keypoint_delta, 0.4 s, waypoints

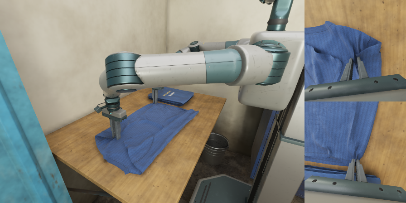R 20 523 1164, 0 100 0, -85 0 52, 6. L -197 521 710, -1 100 0, -85 -1 52, 17. Base. Camera 538, 0 41 91, 100 1 0

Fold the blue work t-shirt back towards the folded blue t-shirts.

R500503500505499497498500502 L505501497493501504508501494 B500500500
